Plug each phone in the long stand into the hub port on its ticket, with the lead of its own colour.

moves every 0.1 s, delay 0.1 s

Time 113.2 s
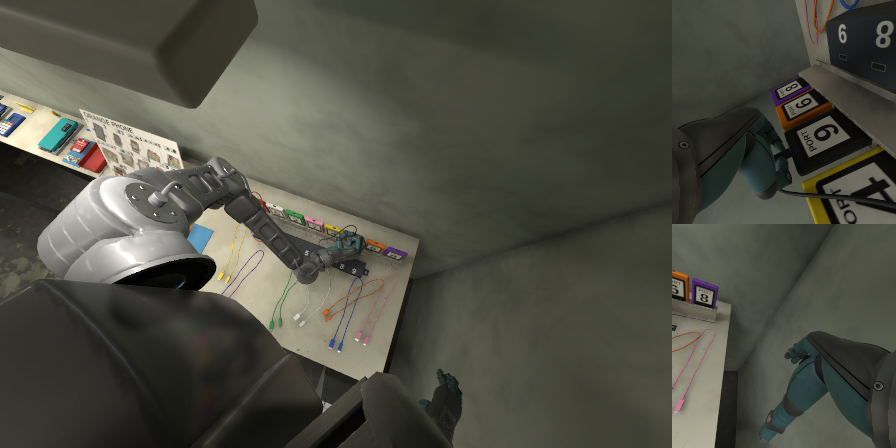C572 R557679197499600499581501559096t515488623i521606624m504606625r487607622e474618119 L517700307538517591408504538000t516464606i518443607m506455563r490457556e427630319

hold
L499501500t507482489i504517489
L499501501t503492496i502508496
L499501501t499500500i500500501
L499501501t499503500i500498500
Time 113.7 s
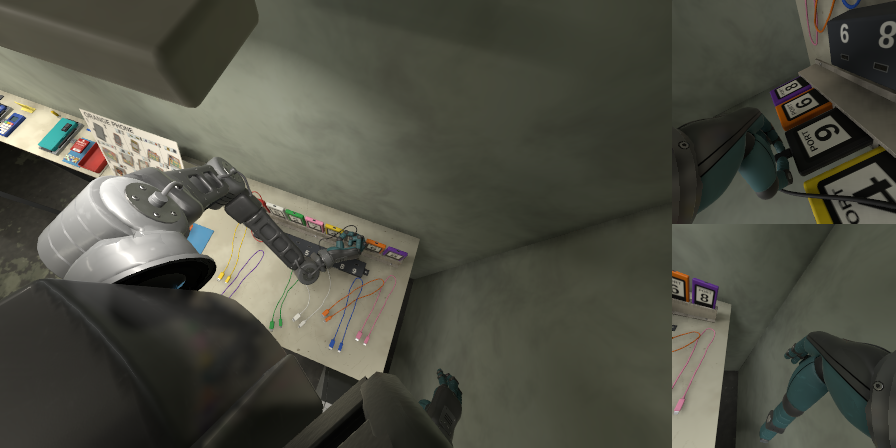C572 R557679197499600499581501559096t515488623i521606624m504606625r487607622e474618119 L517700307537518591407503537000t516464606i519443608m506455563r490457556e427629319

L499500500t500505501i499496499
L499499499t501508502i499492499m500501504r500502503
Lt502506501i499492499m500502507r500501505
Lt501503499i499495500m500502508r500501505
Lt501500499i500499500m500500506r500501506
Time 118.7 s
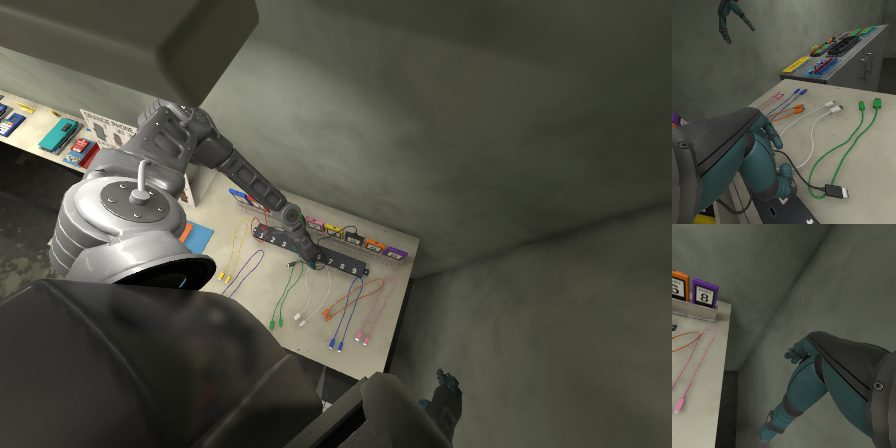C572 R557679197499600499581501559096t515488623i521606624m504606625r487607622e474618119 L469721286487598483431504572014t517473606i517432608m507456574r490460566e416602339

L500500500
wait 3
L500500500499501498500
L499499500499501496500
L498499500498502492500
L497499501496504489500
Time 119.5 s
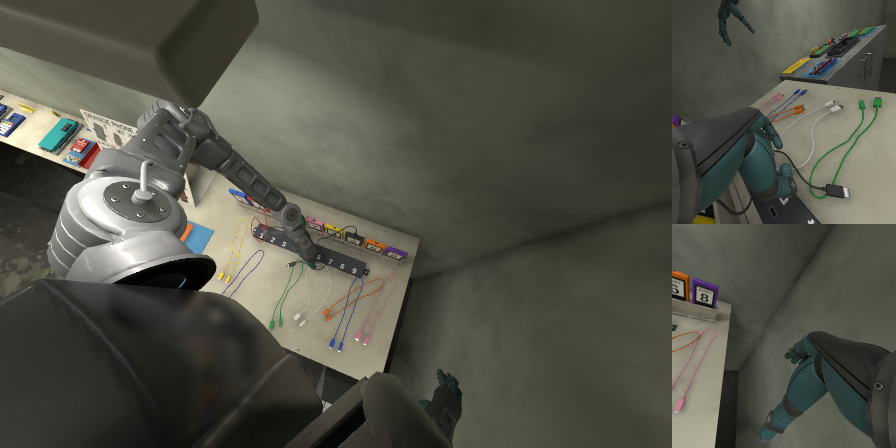C572 R557679197499600499581501559096t515488623i521606624m504606625r487607622e474618119 L469720286491598482432507573014t517473606i517432608m507456574r490460566e412603337

L495500502496505485500
L496501502496506482500
L494503502497508482500
L493506502498509483500e485515482
L491511502501512487500e490516483
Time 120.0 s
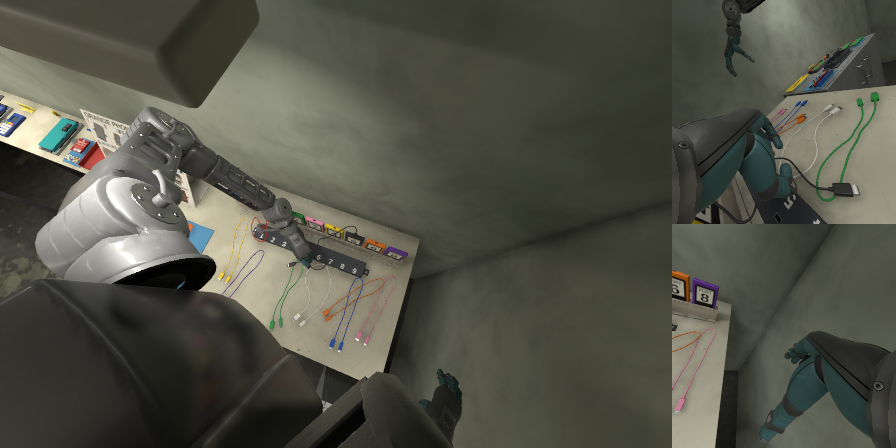C572 R557679197499600499581501559096t515488623i521606624m504606625r487607622e474618119 L468721286516595474445530578014t517473606i517432608m506456574r490460566e403608330

L487516501504514494500e498514488
L492516502506514503500
L494515502508512511500
L497512501508509515500
L498510500508507517500
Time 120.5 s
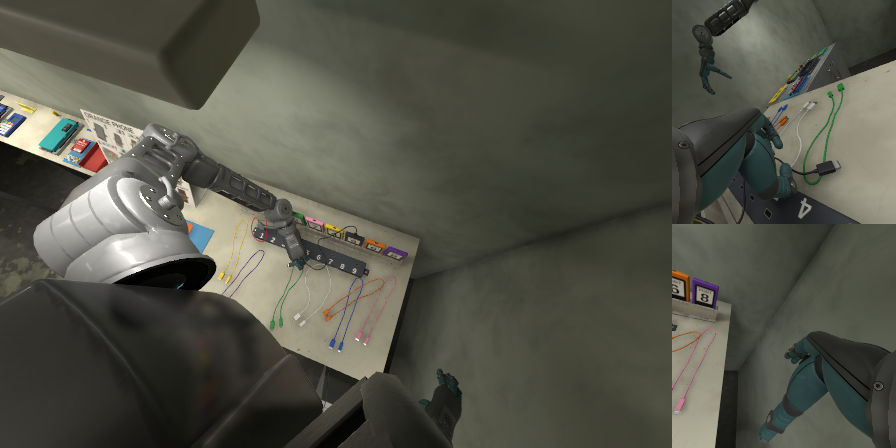C572 R557679197499600499581501559096t515488623i521606624m504606625r487607622e474618119 L463729287510597479464523590014t517473606i517432608m507456574r490460566e407612329

L500508500507506517500
L502506500506505516500
L501505500504504513500
L500505500502502508500
L499504500501501504500
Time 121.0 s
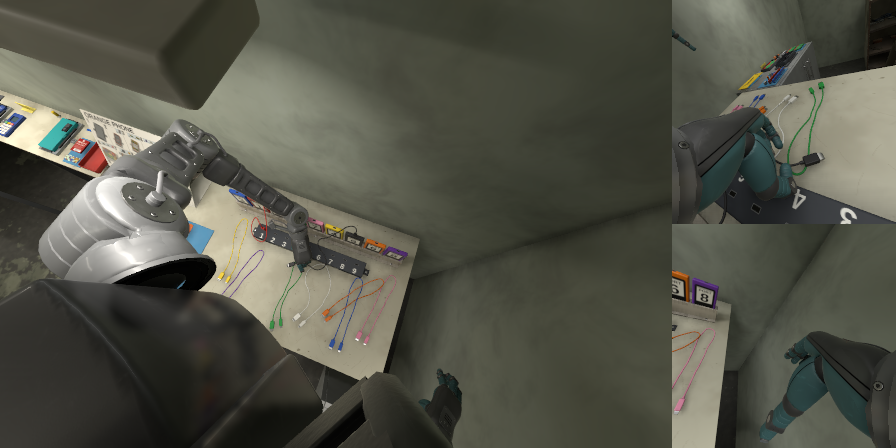C572 R557679197499600499581501559096t515488623i521606624m504606625r487607622e474618119 L462732288483598490469505595014t517473606i517432608m507456574r490460566e417614331

L499503500
hold
hold
hold
L493503498501500497500
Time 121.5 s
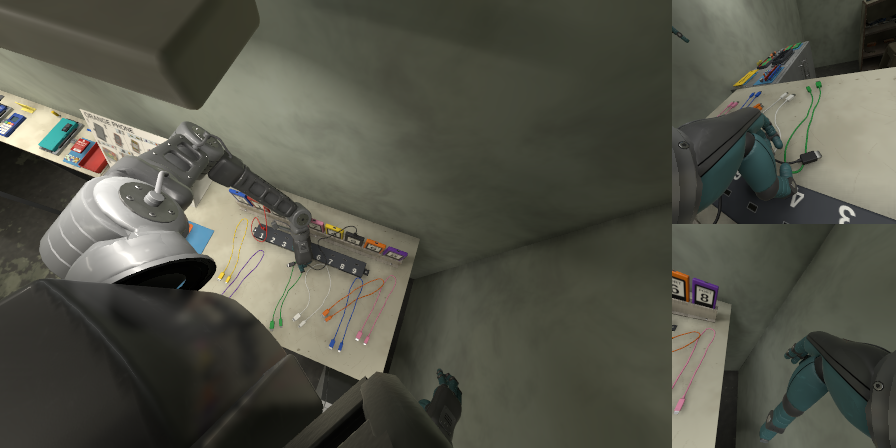C572 R557679197499600499581501559096t515488623i521606624m504606625r487607622e474618119 L462733288481598490470503595014t517473606i517432608m507456574r490460566e418615331

L487507496502500494500
L482515494502500492500
L484521495503500491500t500495500i500505500
L487524496
L487527495499501498500t501496501i500505500
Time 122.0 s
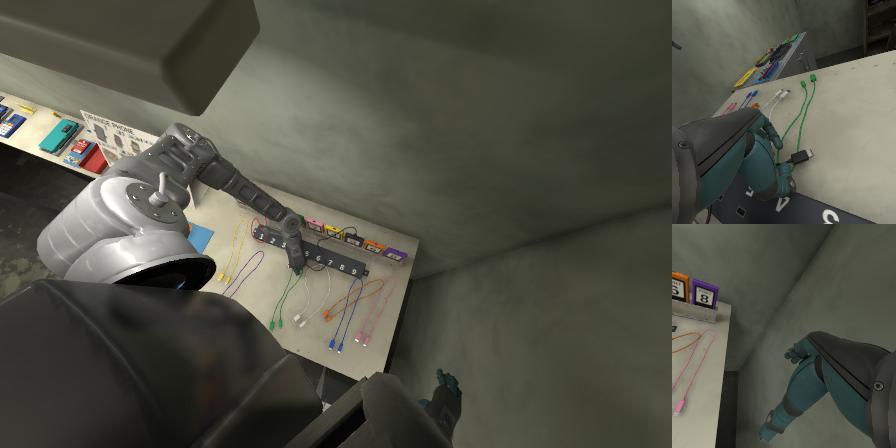C571 R557679198499600499581501559096t515488623i521606624m504606625r487607622e474618119 L458736286493600497469500595011t514472606i518435608m507456574r490460566e412614330

L500501496499500500500t504501501i500498500
Lt505501501
hold
Lt500501500
hold
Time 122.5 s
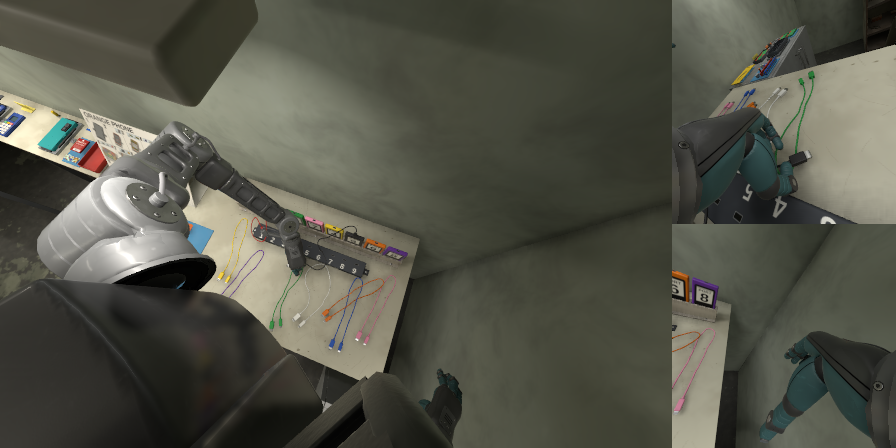C572 R557678197499600499581501559096t515488623i521606624m504606625r487607622e474618119 L458736286492600497469500595012t518472607i518434608m507456574r490460566e412613330

L500498500499499500500t499502500i500499500
L498498500501496500500
L495498500503493500500
L493499499504489501500
L494500499505486501500
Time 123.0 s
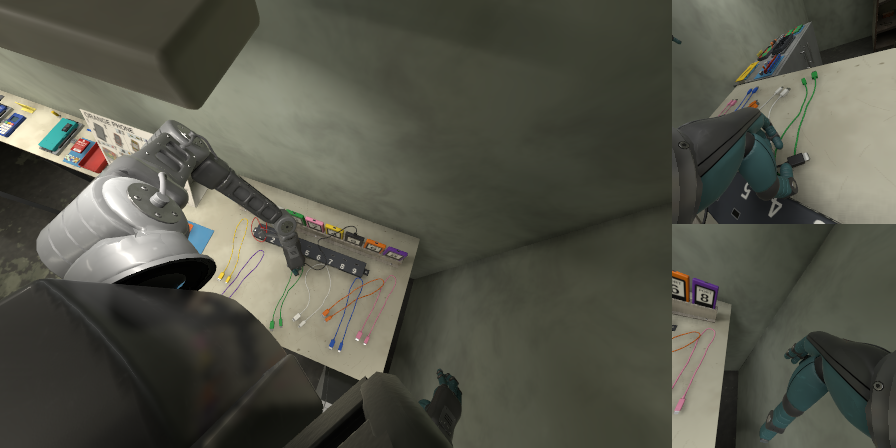C572 R557679197499600499581501559096t515488623i521606624m504606625r487607622e474618119 L456736286492600499460497592014t518474607i517433608m507456574r490460566e410612330

L496501499504488501500
L499501499503491500500
hold
hold
hold
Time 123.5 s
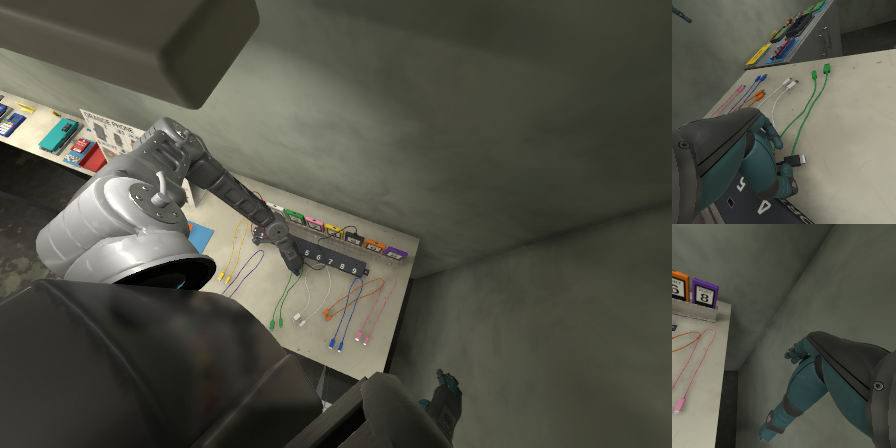C572 R557679197499600499581501559096t515488623i521606624m504606625r487607622e474618119 L455736285491600503448493585014t518474607i517433608m507456574r490460566e408611330

L500502500
L500505499501500501500
L500506499
L500506499501500500500
L500506500501500500500
L500506500
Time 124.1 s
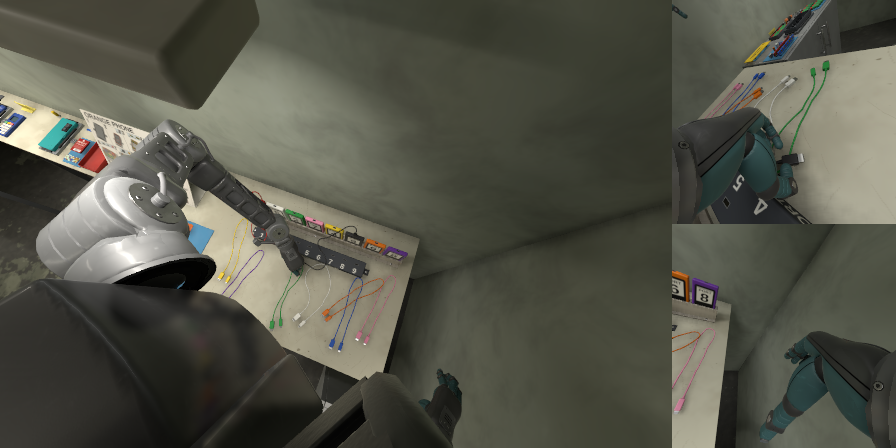C572 R557679197499600499581501559096t515488623i521606624m504606625r487607622e474618119 L455738285490599504448492585014t518474607i517433608m507456574r490460566e409613330

L500506500
L499506500
L500506499
L500507500
L500505500
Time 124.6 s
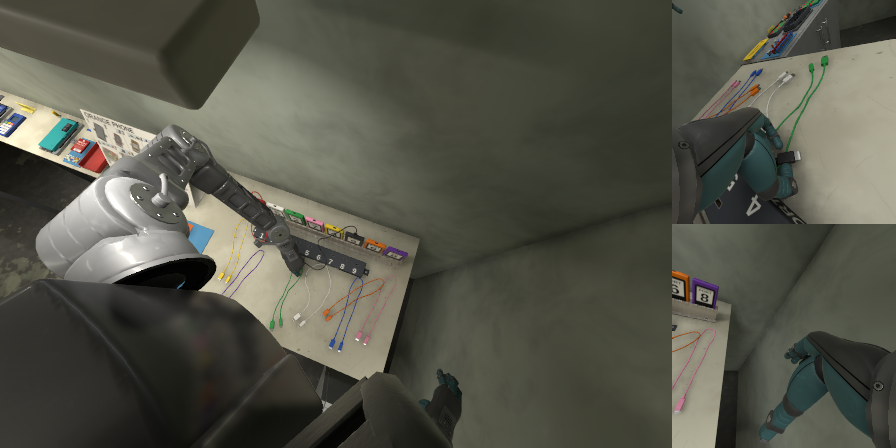C572 R557679197499600499581501559096t515488623i521606624m504606625r487607622e474618119 L455741285490599504449491585014t518474607i517433608m507456574r490460566e410615328

hold
hold
hold
hold
L501501499498501499500
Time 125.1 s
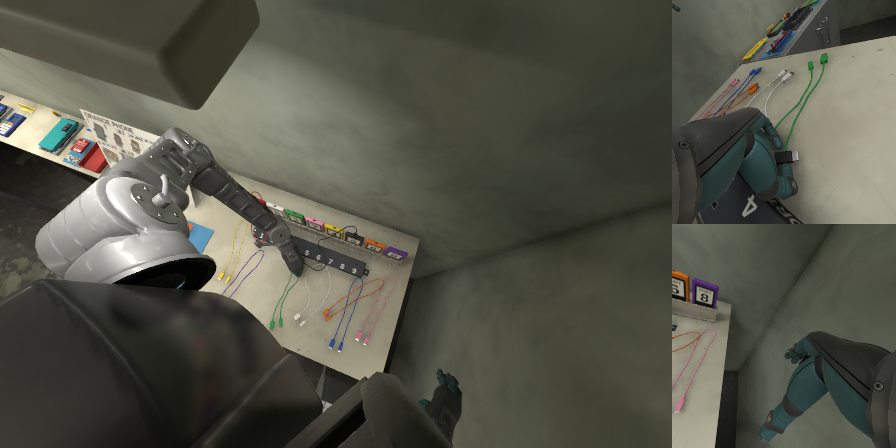C572 R557679197499600499581501559096t515488623i521606624m504606625r487607622e474618119 L455742285490599504449491585014t518474607i517433608m507456574r490460566e410615328

L502502498495502497500
L502502496494502496500
L501501495494502496500e498504494
Le501502497
hold
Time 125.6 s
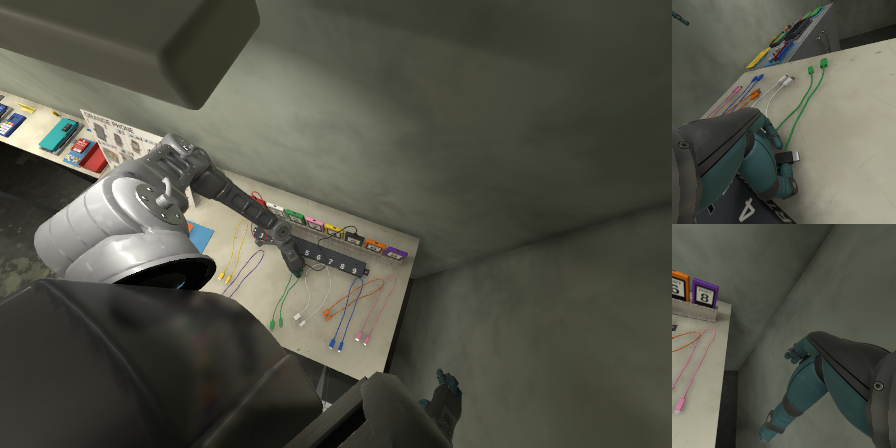C572 R557679197499600499581501559096t515488623i521606624m504606625r487607622e474618119 L456743283495600496451501587014t518474607i518433608m507456574r490460566e409617325

L500500500
Lt500495500i500505500
hold
Li500505500
Lt500497500i501505500
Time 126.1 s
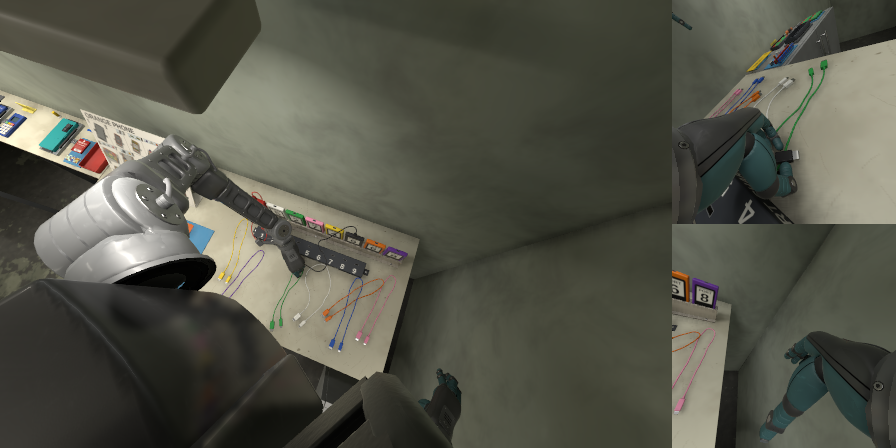C572 R557679197499600499581501559096t515488623i521606624m504606625r487607622e474618119 L456743283495600496451501587009t518470607i518437608m507456574r490460566e409618325

Li501505500
Lt500498500i501505500
Lt500500499i500502499
Lt500496498i500505498m500500498r500500498
Lt501494497i501507496m500500497r500500497
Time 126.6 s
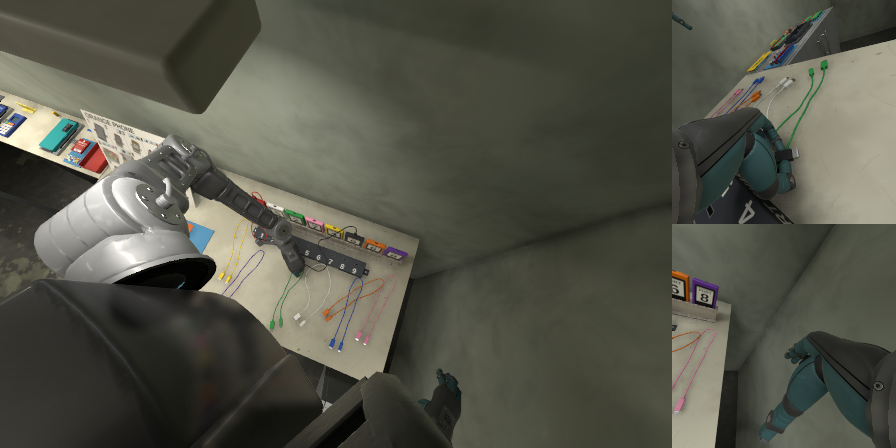C572 R557679197499600499581501559096t515488623i521606624m504606625r487607622e474618119 L456743283495600496451501587006t517469607i518440608m507456574r490460566e409618325

Lm500500497
Lm500500497r500500497
Lm500500497r500500497
Lt500495498m500500497
Lm500500497r500500497
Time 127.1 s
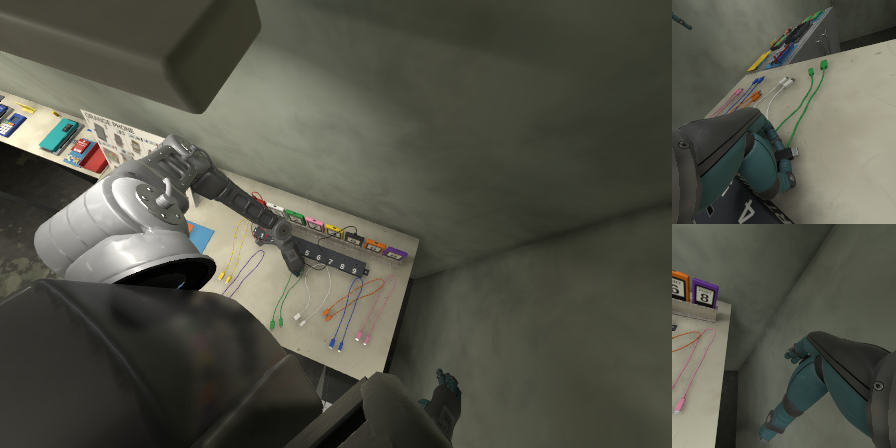C572 R557679197499600499581501559096t515488623i521606624m504606625r487607622e474618119 L456743283495600496451501587004t518468606i518441608m507456569r490460561e409618325

hold
Li501507497m500500497r500499497
hold
Lt500495497m500500497
Lr500499499
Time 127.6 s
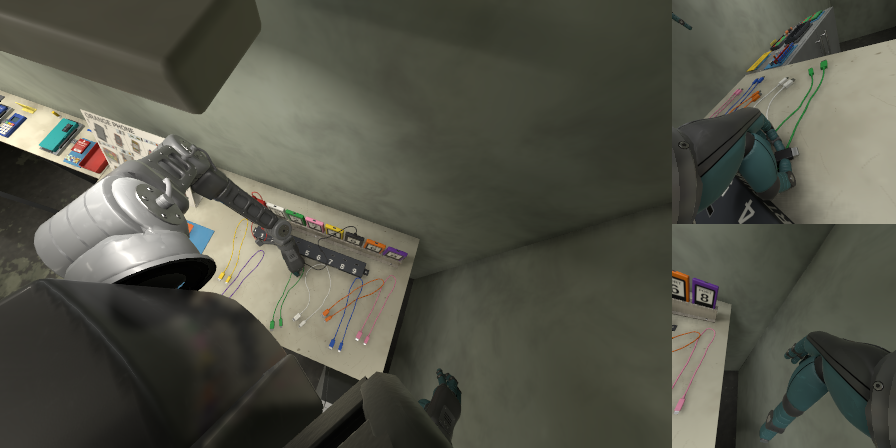C572 R557679197499600499581501559096t515488623i521606624m504606625r487607622e474618119 L456743283495600496451501587004t518468607i518441608m507456565r490459557e409618325

Lt500493496i502508496m500499498r500498499
L500498500501499499500t500488494i502513493m500499500r500499500
L500496499503498497500t501485492i503516491m500499500
L499492499506496495500
L500489498508495492500m500500499r500499499
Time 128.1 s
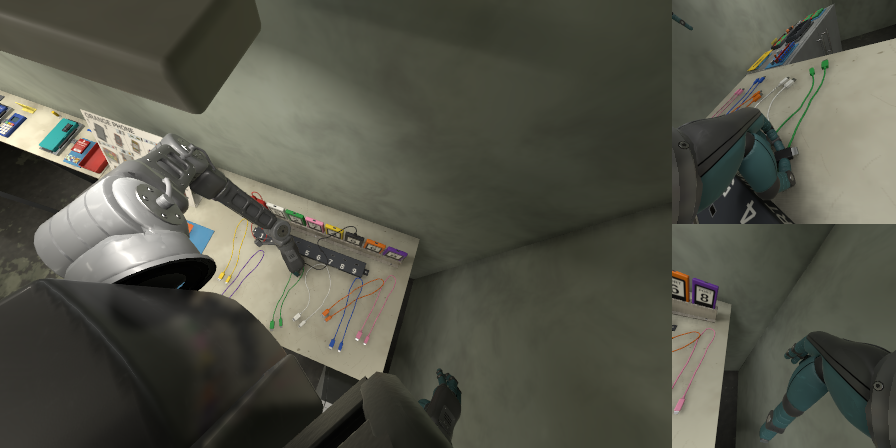C572 R557679197499600499581501559096t515488623i521606624m504606625r487607622e474618119 L456742283498600499449500586003t518467606i518442608m507455564r490458557e407616326

L502486498511493490500
L505484497512492488500
L507483497512491487500
L507484496513491488500
L509486495513491488500
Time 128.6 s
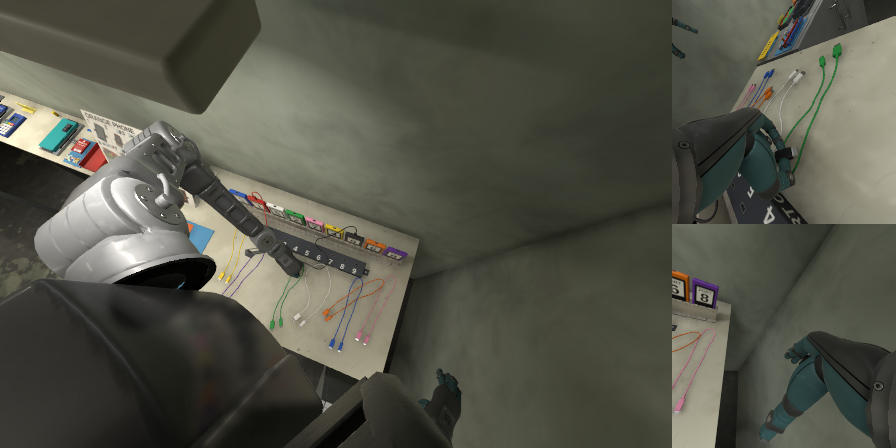C572 R557679197499600499581501559096t515488623i521606624m504606625r487607622e474618119 L459734283516597519437495578003t518466606i519442608m507455563r490457556e405610329

L512487496513491487500
L513488496513491487500
L514488495513491488500
L516489495513491488500
L517490496513491487500
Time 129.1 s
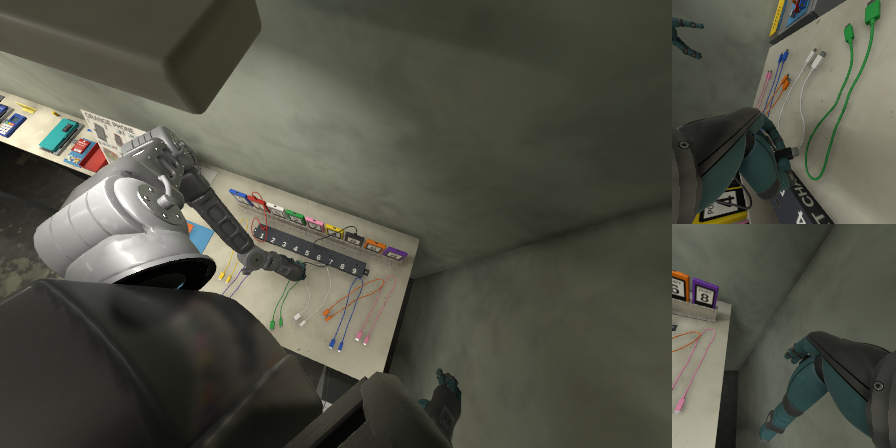C572 R557679197499600499581501559096t515488623i521606624m504606625r487607622e474618119 L466727281530585544424494565003t518466606i519442608m507455563r490457556e403614325

L519491496513491487500
L520492495513491488500
L521493495513491488500
L522494496513491488500
L522494496513491488500
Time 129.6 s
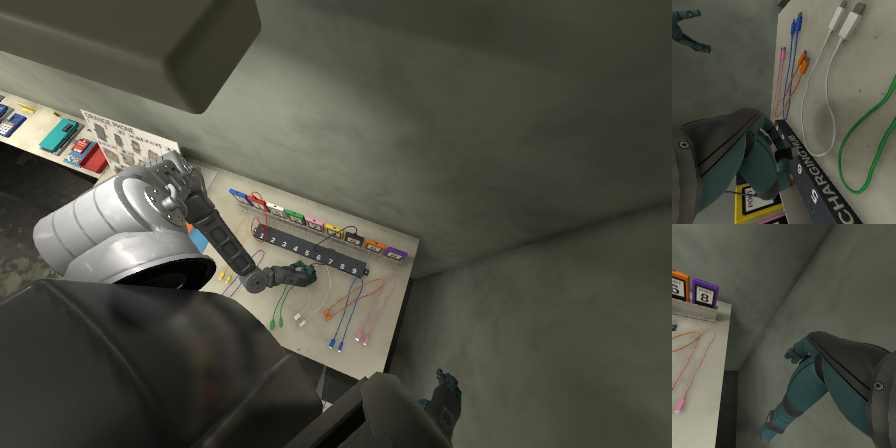C572 R557679197499600499581501559096t515488623i521606624m504606625r487607622e474618119 L476722280538564566414499550003t518466606i519442608m507455563r490457556e405625314

L523495497513491487500
L524496497513491487500
L525498497513492488500
L530498498511493490500
L536498500508494493500
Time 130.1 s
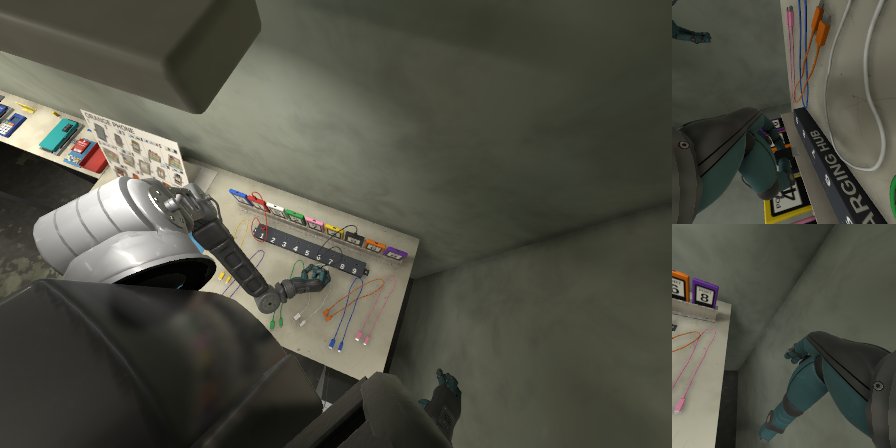C572 R557679197499600499581501559096t515488623i521606624m504606625r487607622e474618119 L489719279538539584408509537003t518466606i519442608m507455563r490457556e413637300

L546500503505496496500e529514487
L552504505e533512492
L553509511e534509493
L547513514e532507492
L533514513
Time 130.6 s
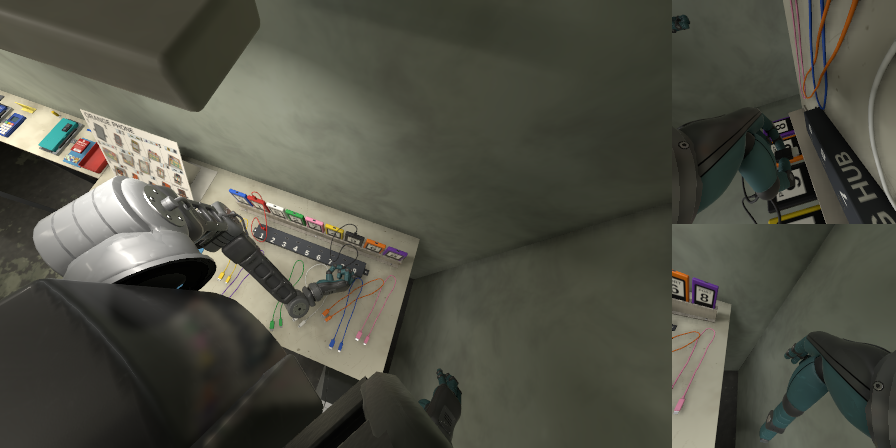C572 R557679197499600499581501559096t515488623i521606624m504606625r487607622e474618119 L513721283536531588407511534003t518466606i519442608m507455563r490457556e429643294

L520512510
L508508506
hold
L501500501
L500500500
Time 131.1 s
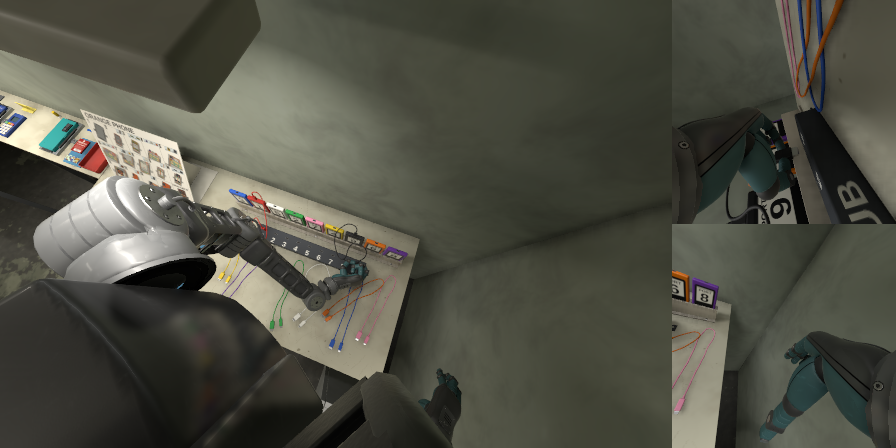C572 R557679197499600499581501559096t515488623i521606624m504606625r487607622e474618119 L521725286536531588407511534003t518466606i519442608m507455563r490457556e434644292

hold
hold
hold
L500503501499504499500
L500505502498508499500
L500506502
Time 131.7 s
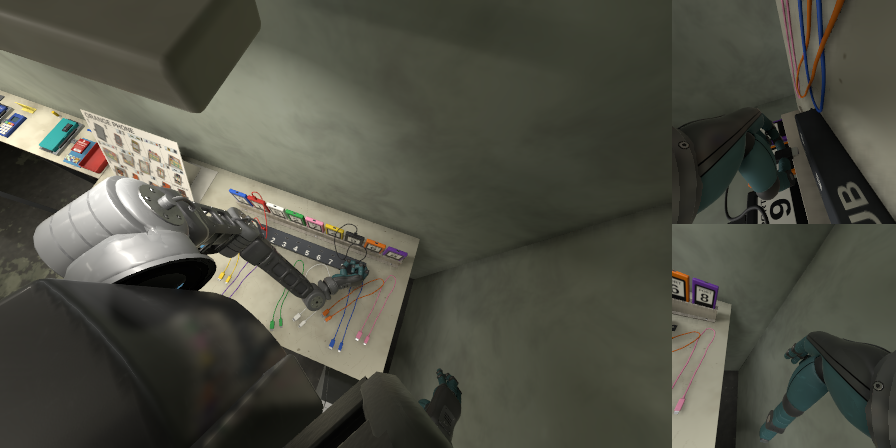C572 R557679197499600499581501559096t515488623i521606624m504606625r487607622e474618119 L521726286539532586408512537003t518466606i519442608m507455563r490457556e434643294

L500505500
L500505498500501499500
L499505500
L499504501500500500500
hold
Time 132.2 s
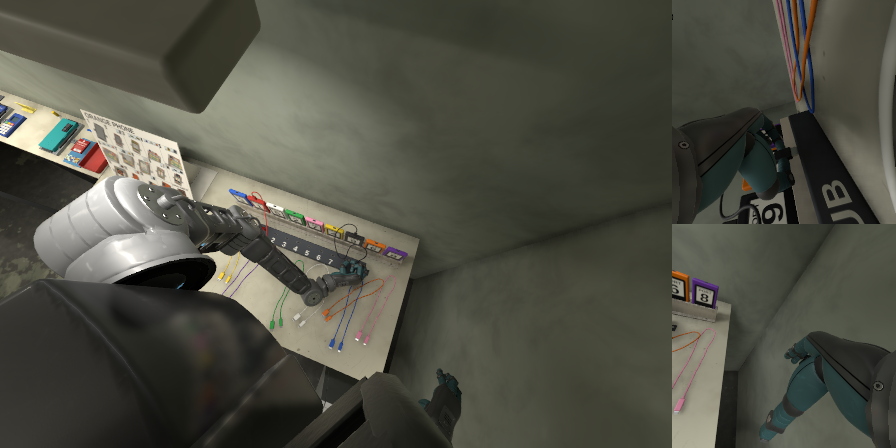C572 R557679197499600499581501559096t515488623i521606624m504606625r487607622e474618119 L521728287543532584410514541002t517466605i519442608m507455563r490457556e435644293

L498503499t503486493i503516489
hold
hold
hold
L500498499
